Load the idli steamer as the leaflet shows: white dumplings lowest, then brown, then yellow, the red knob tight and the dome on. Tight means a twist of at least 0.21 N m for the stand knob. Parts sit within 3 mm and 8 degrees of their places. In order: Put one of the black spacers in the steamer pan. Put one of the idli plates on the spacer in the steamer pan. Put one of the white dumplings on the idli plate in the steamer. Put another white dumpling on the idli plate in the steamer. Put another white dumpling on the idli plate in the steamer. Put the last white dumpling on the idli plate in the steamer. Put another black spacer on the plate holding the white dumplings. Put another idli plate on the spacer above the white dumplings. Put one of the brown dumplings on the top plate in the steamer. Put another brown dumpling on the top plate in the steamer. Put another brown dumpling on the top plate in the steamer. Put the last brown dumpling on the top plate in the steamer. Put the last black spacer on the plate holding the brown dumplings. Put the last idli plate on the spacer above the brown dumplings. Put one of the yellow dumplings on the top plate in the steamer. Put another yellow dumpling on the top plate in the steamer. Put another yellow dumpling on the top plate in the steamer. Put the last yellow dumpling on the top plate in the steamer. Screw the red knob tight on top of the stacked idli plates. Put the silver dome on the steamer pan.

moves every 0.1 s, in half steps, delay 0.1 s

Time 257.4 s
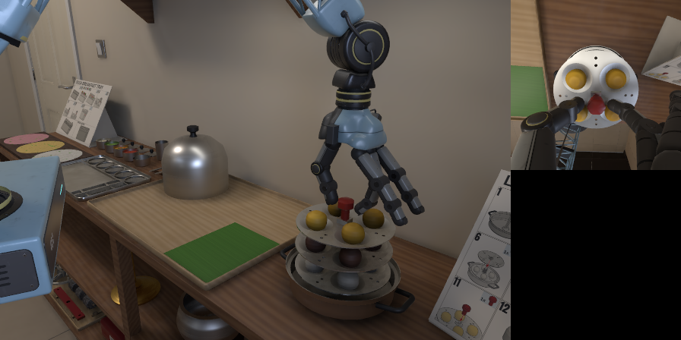C520 R538577429500600499575500434040t500468676i530623658m500531678r470622658e457427410

R500500498500398502500i500501499
R500500500500398502500
R500500500500398500500
R500500498500398500500
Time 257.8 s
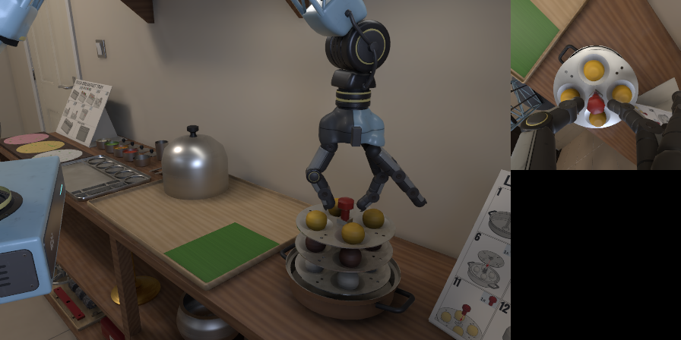C520 R538577429500600500600500501040t500467676i530625657m500531678r470625657e460427402

R500498500500398500500
R500500500500400502500
R500500500500400502500
R500500500500398502500
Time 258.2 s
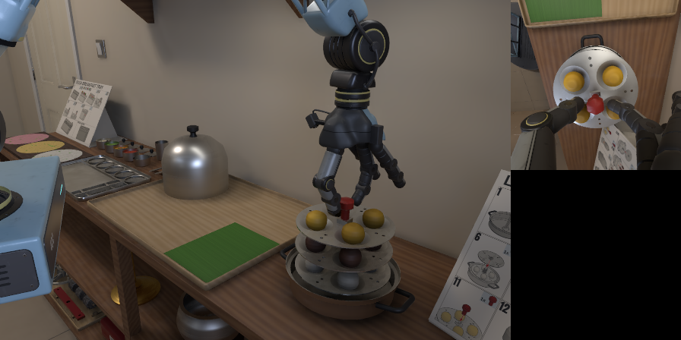C520 R538577429500600500569500572040t500467676i530625657m500531678r470625657e463427393

R500500500500398502500
R500500500500398500500
R500500500500398500500
R500500500500396502500
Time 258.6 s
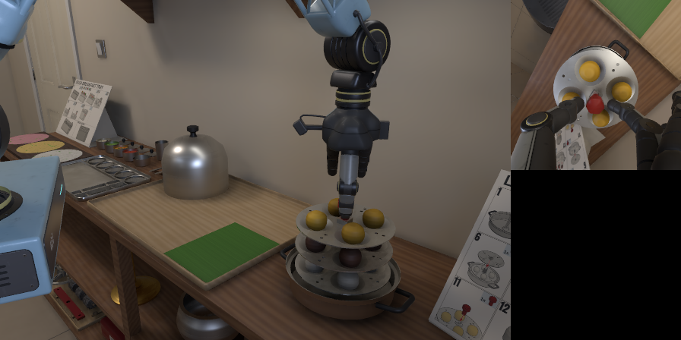C520 R538576429500600500504500600040t500467676i530625657m500531678r470625657e466428386

R501500498500394502500
R501502498502394501500e521512448
R500502498500394500500
R500500500500394500500
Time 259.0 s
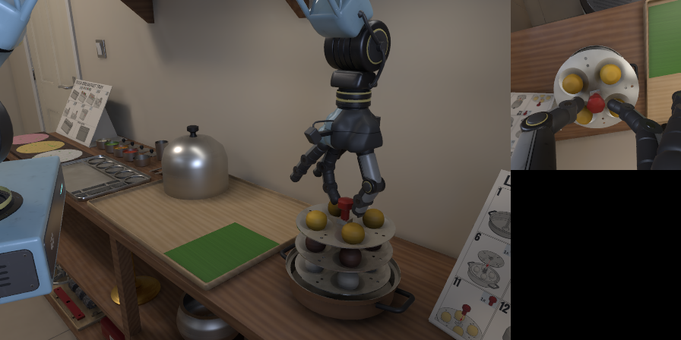C520 R538576429500600500443500582040t500467676i530625657m500531678r470625657e469429379

R500500502500394500500
R500500500500394502500
R500502498500394502500
R500500500500394500500
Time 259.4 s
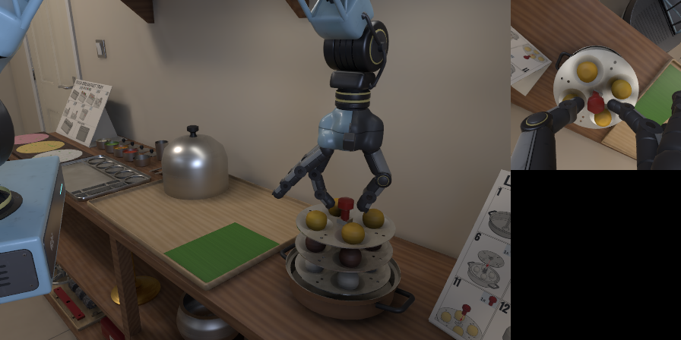C520 R538576428500600500401500512040t500467676i530625657m500531678r470624657e474433367

R500500500500396500500
R500500500500414500500
R502500500500450502500
R500500500
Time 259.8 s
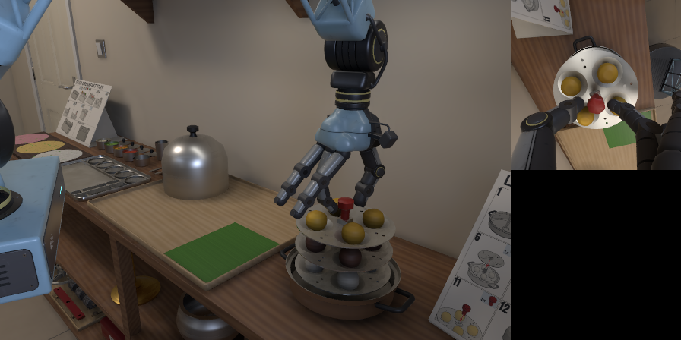C520 R538577428500600500414500449040t500467676i530625657m500531678r470624657e477437360

hold
hold
R498502500502490500500t500501500m500499500
R498502500500476500500t500505500m500495500e508510482
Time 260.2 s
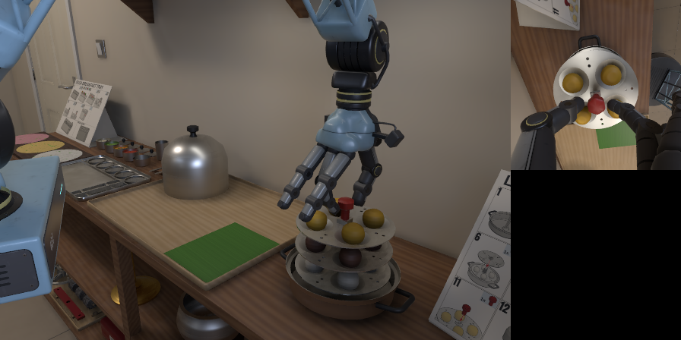C520 R538577429500600500416500446040t500467676i530625657m500531678r470624657e477438359

R498500500500470500500e515520468
R500498502500472500500t500505500m500495500e518526461
R498500500500482500500t500505500m500495500
R500500500500496500500t500505500m500495500
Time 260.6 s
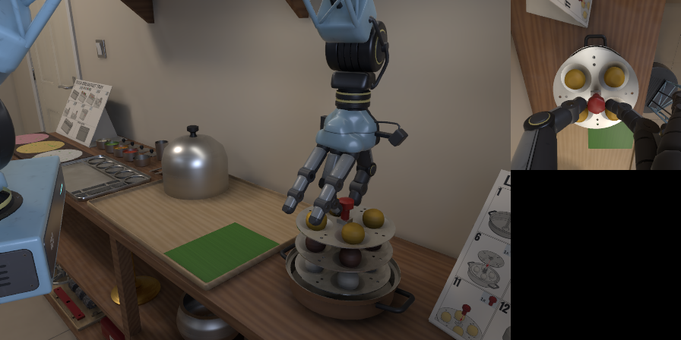C520 R538577429500600500428500431030t500473676i530625657m500526678r470624657e480442353

R499500502500520500500t500501500m500498500
R500500502500546500500t500509497i500497503m500486495r500497503
R500500500500574500500t500517493i500493506m500473488r500493506
R500500500500594500500t500523490i500493506m500465483r500493506
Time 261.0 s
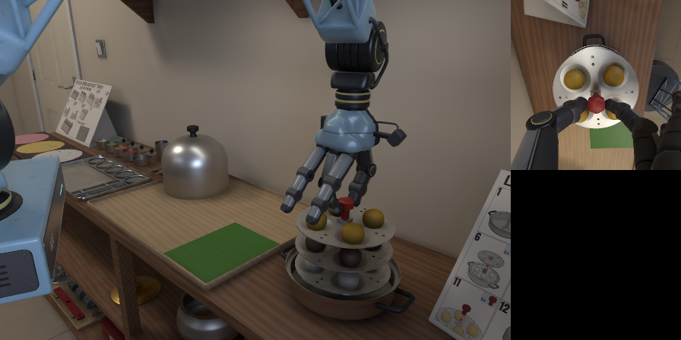C520 R538577429500600500419500441026t500474676i530624657m500524678r470624657e479440355

R500500500500604498500i500492506r500492506
R498498499500606498500t500523491i500492506m500466484r500492506
R498498499500606500500i500492506r500492506
R498498499500606500500i500492505r500492505
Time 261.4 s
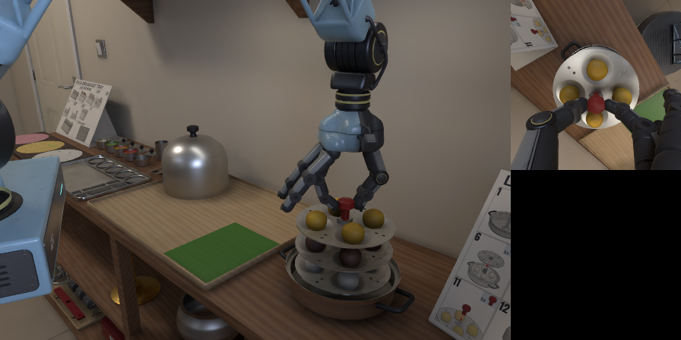C520 R538577429500600500401500515024t500475675i530613666m500522677r470613666e474434366

R498498499500604500500i500492505r500492505
R496500501500604500500i500492505r500493504
R496500501500606500500i500492505r500493504
R496500501500606500500
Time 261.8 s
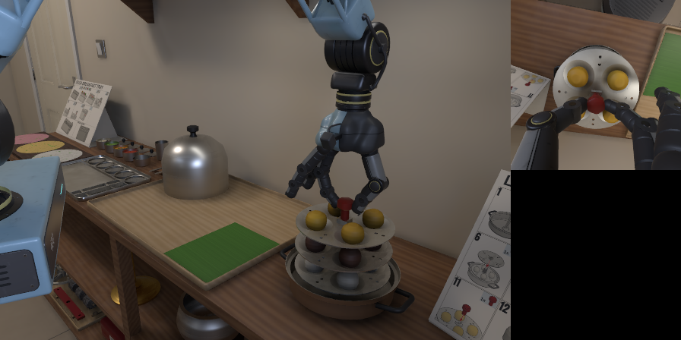C520 R538577429500600500430500571024t500475675i530605671m500522677r470605672e471431373

R496500501498606500500i500496502r500495502
R496500501498606500500
R497500503500606500500r500497501
R497500503500604498500i500498500r500496501
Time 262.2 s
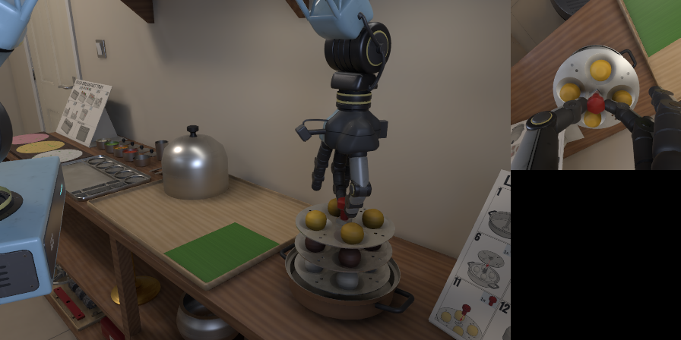C520 R538577428500600500506500600024t500475675i530598675m500522677r470598675e467428384

R497500503500604500500
R497500505500606500500i500497501
R497500505500606500500
R497500505500606500500
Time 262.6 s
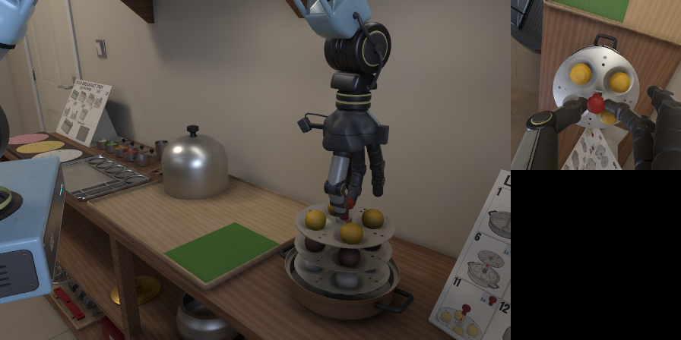C520 R538577428500600500565500576024t500475675i530596675m500522677r470594676e464427391

R499500504500604500500
R499500504500596498500
R500500502500586498500
R501500504500574500500
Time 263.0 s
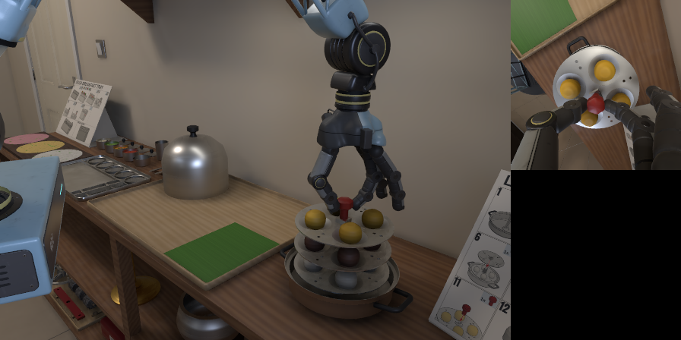C520 R538577428500600500599500516024t500475675i530595676m500522677r470594676e461427398

R500500502500562500500e496502517
R500500500500548500500
R500500500500536500500
R500500500500520500500
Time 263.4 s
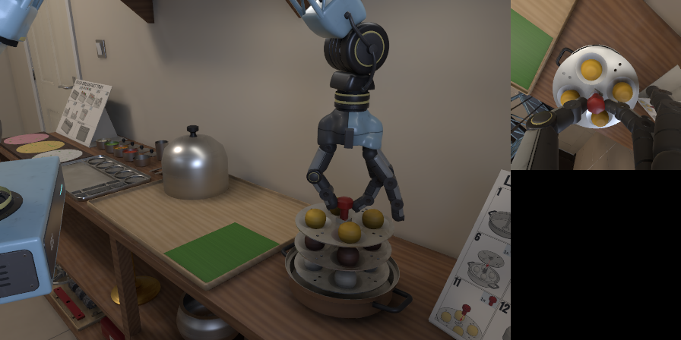C520 R538577429500600500596500472023t500475675i530595676m500522677r470594676e460427402

hold
hold
Rt500516494m500476490
Rt500505499m500492498
R502498500t500499500m500500501
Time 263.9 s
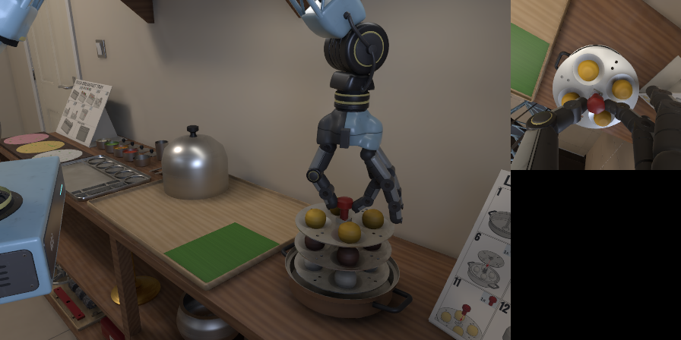C520 R538577429500600500594500465024t500475675i530595676m500522677r470594676e460427403

R502496500m500501500
R500484500t500500499
R500470500506502499500t500500499m500501499
R498454499517500494500t500498500i500504498m500503500r500504498
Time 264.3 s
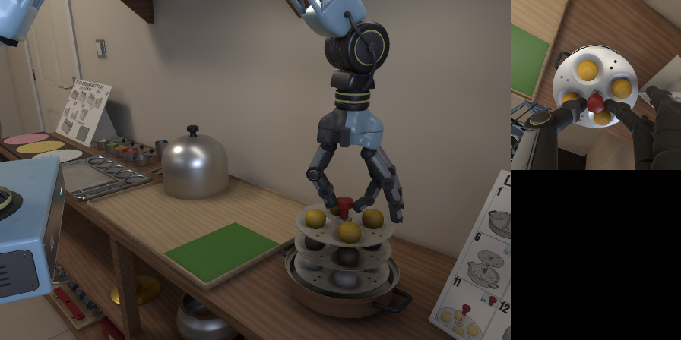C520 R538576429500600500593500464028t500473676i530595676m500524678r470594676e459426403

R497450497526500490500t500493500i500514493m500508500r500513494
R497454495530500489500t500490500i500520489m500510500r500520489
R497464497528500489500t500490500i500519488m500509500r500521487
R498476499521500493500i500514490r500516489
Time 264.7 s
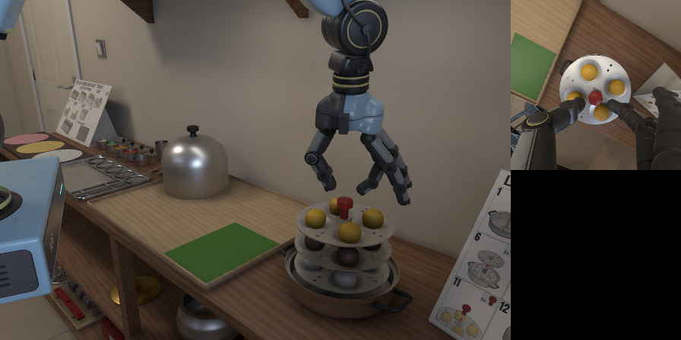C520 R538567429506599515593500464040t500468676i530608670m500531678r470606670e452420393

R500484498515500494500i500510492r500510492
R500494500i500506495r500505495
R500498500i500503497r500503497
hold
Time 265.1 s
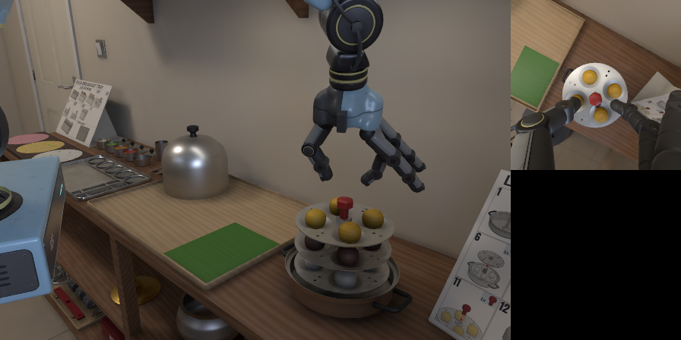C520 R538563429511596525593499464051t500461676i530623659m500536678r470622659e449418386

Ri500502498
Ri500504496r500501500
R496500507
R486500520i500504496
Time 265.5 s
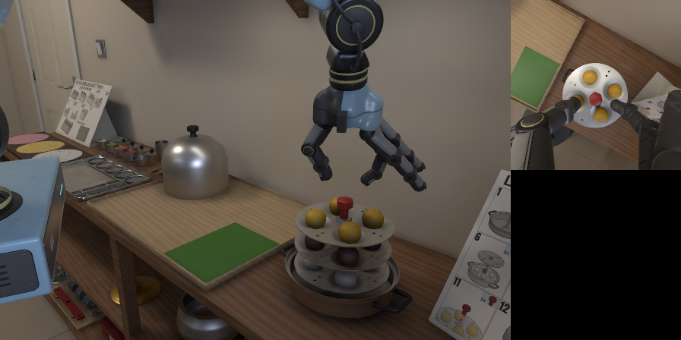C520 R538563429510596525593500464052t500461676i530622660m500536678r470625656e449418386

R471500542i500504496
R454498568
R443498587
R437500597
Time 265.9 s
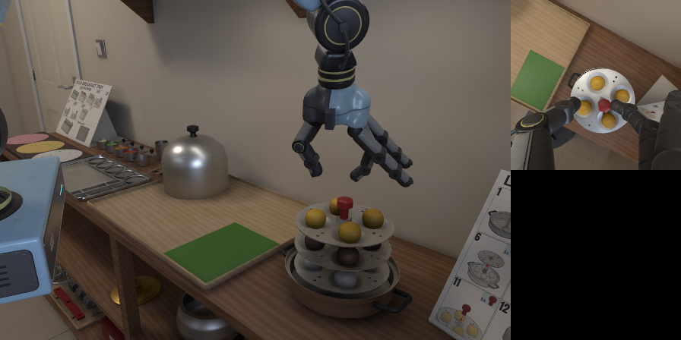C520 R533563436510596526593500463052t500461676i530622659m500536678r470625657e447417389

R435500598
R433498600
R434498602
R433500600
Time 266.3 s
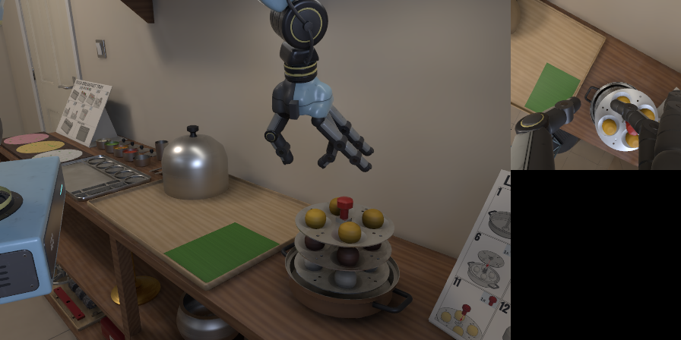C520 R520563456510596525593500463052t500461676i530622659m500536678r470625657e441416397

R433500600
R433500598
R433500600
R435500600
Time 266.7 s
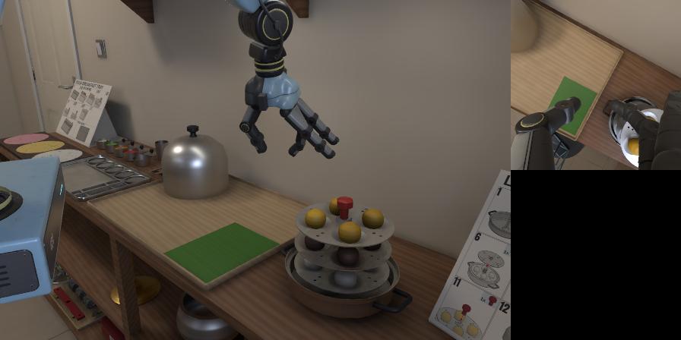C520 R506563476510596525593500463052t500461676i530622659m500536678r470625657e436416405

R435498600
R435498600
R433498600
R433500600
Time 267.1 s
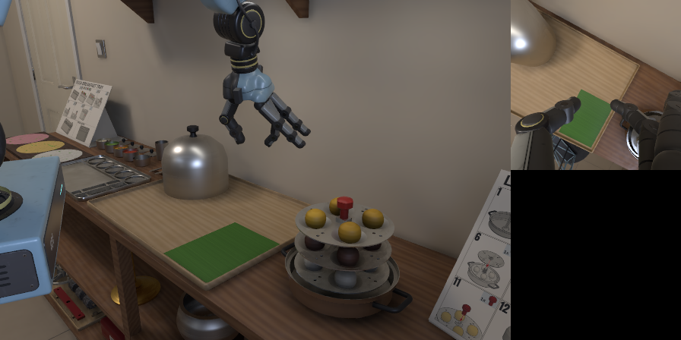C520 R493563496510596525593500463052t500461676i530622659m500536678r470625657e431417415

R433500600
R435498600
R435498600
R433500600
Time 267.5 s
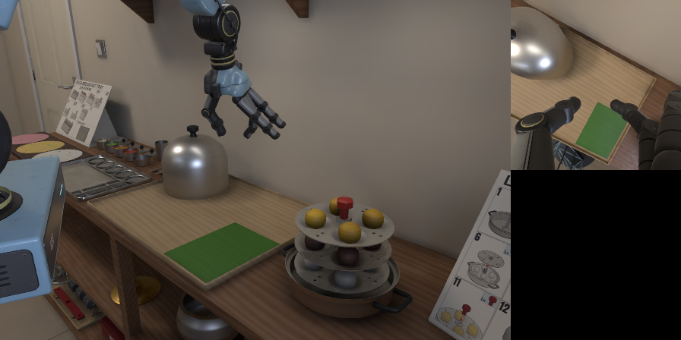C520 R480563516510596525593500464052t500461676i530622659m500536678r470625657e427420426

R433500600
R433498600502500500500
R435498600
R435498598
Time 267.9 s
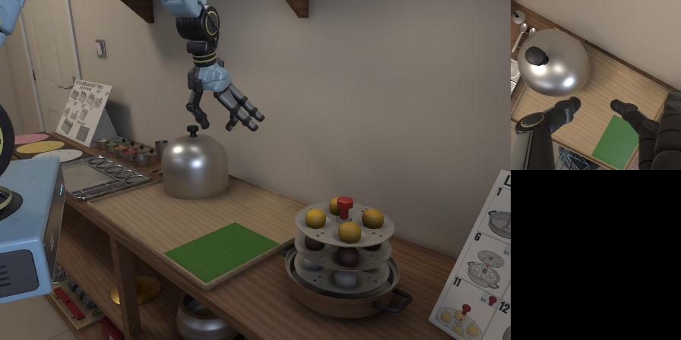C520 R465563539510596525593500463052t500461676i530622659m500536678r470625657e419425440

R435500600
R433500600
R439502590
R448506578
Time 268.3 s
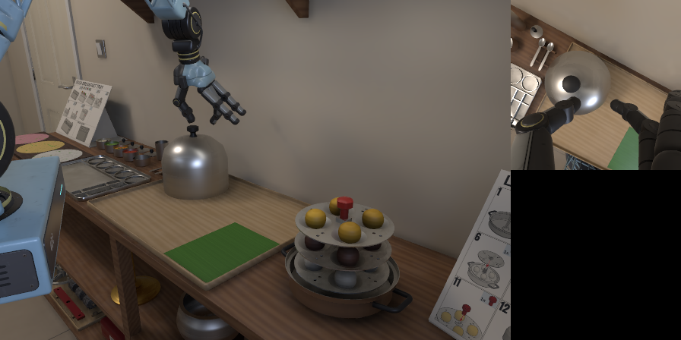C520 R453563556510596525593500463052t500461676i530622659m500536678r470625657e415431449

R463512554
R481518531
R492518510
hold
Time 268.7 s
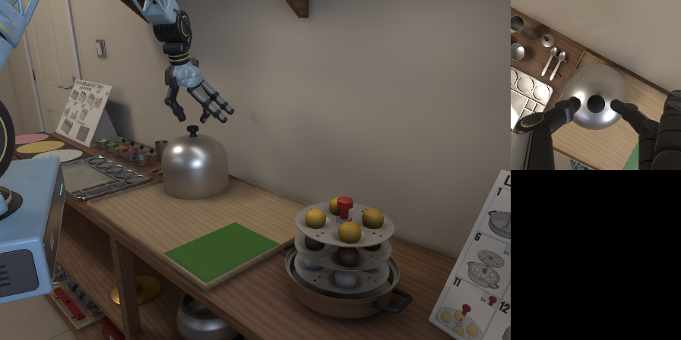C520 R445565569510596525593500463052t500461676i530622659m500536678r470625657e411436457

R500502498
hold
hold
R501508494t500501500i500503497m500499500
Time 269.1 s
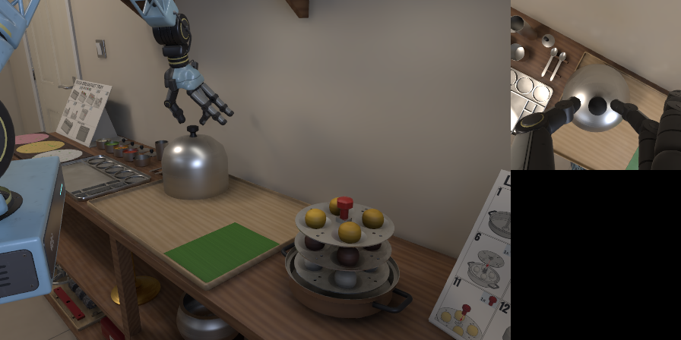C520 R445566569510596526593500464052t500461676i530622659m500536678r470625657e411437458

R501516487t500504500m500495500
R501526487
R500530492t500504500m500496500
R499526496t500504500m500496500
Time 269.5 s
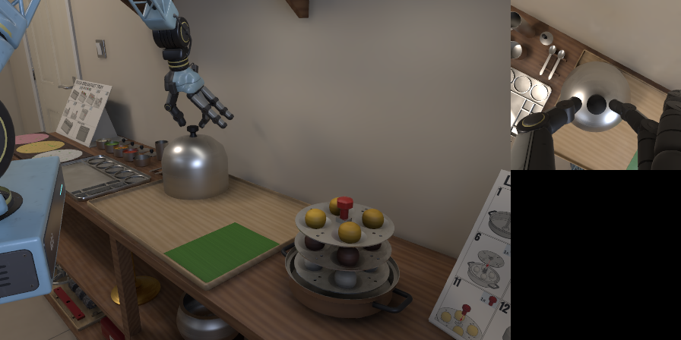C520 R445570567510596526593500464045t500464676i530621660m500532678r470625657e412437458

R499516496t500504500m500496500
R501506498t500504500m500496500
Rt500504500m500501500
R500500500t500504500
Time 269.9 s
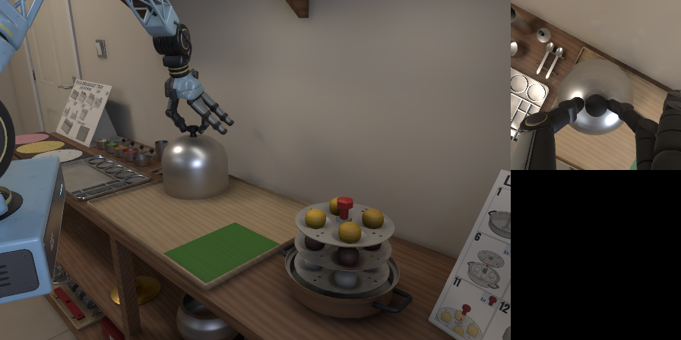C520 R445573566510596526593500464038t500468675i530621660m500529678r470625657e412438459

Rt500499500m500499500
Rt500507498i500502498m500485496r500498502
Rt500516495i500498501m500472491r500495505
Rt500523492i500494504m500465485r500491508
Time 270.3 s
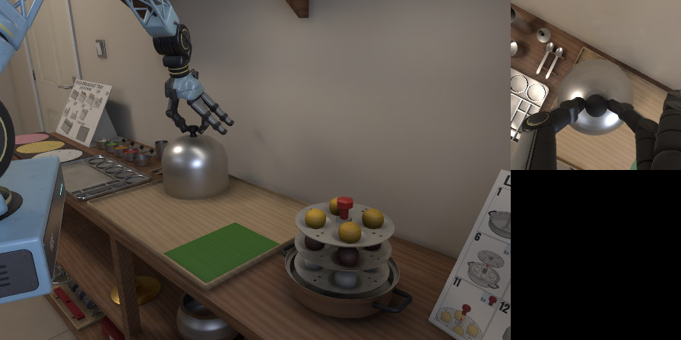C520 R445573567510596526593500464034t500470675i530621660m500528678r470624657e412438459

Ri500494505r500492507
R500492500t500523491i500496503m500466485r500492506
R500482500i500498501r500492506
R500462498i500498501
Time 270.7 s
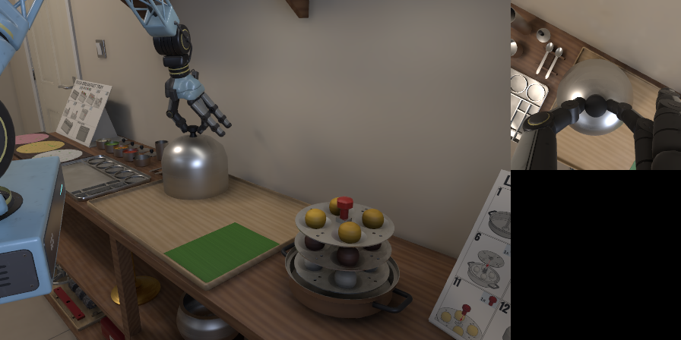C520 R445573566510596526593500464031t500472675i530611668m500526677r470614666e412438459

R500446492
R506432472
R512432448
R520440421i500504497m500465485r500499500
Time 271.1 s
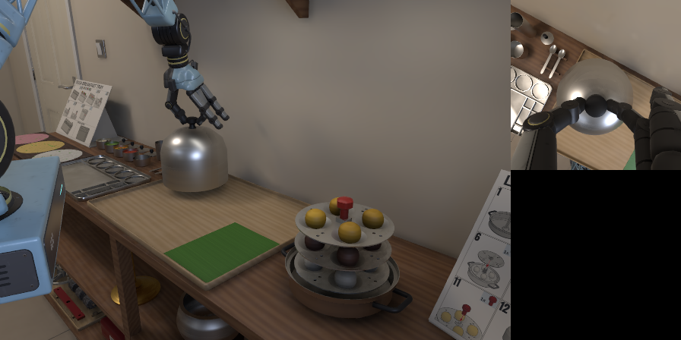C520 R446563564510596526593500464031t500472675i530604673m500526677r470609670e411431451

R525452404
R530460399
R535462397r500495503
R540462398r500493504
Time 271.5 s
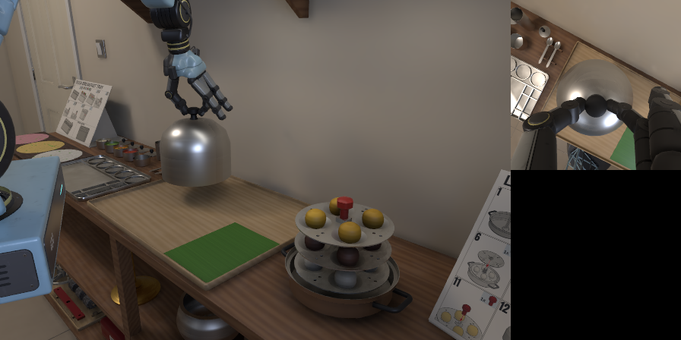C520 R450555548510596526593500464031t500472675i530602674m500526677r470607670e411423439

R545462401
R547460405
R552460406r500497501
R554460407
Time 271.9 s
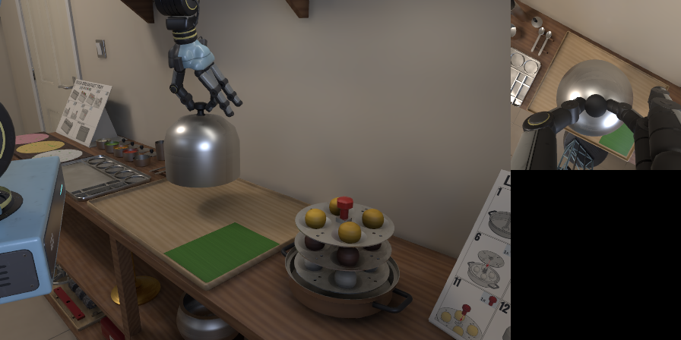C520 R459548528510596526593500464031t500472675i530602674m500526677r470601674e412415423

R559462410r500497501
R561462412r500496502
R562462414
R564462413
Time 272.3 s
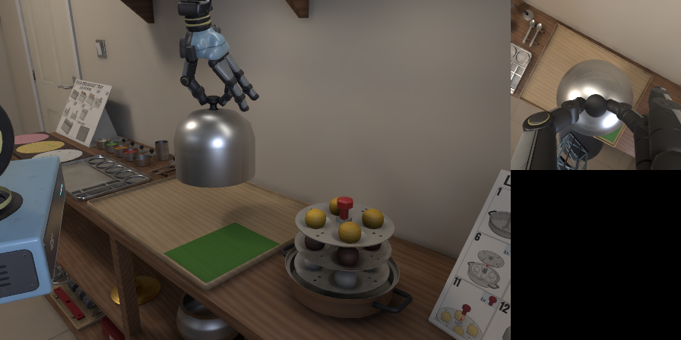C520 R470540510510596526593500464031t500472675i530602674m500526677r470597675e412411409

R564462415
R569462416
R569464416
R569464416
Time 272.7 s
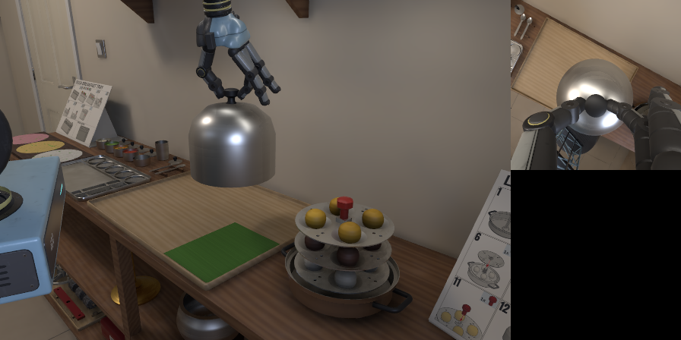C520 R483533493510596526593500464031t500472675i530602674m500526677r470595677e411408399

R569466418
R571466418
R571468418
R571470418
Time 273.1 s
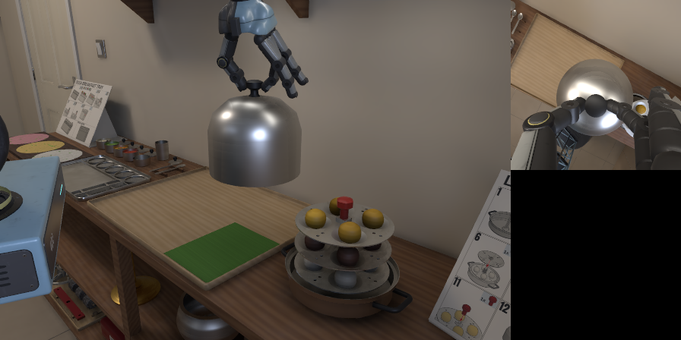C520 R499526474510596526593500464031t500472675i530602674m500526677r470595677e411407391

R571472418
R573474417
R572478415
R572480415
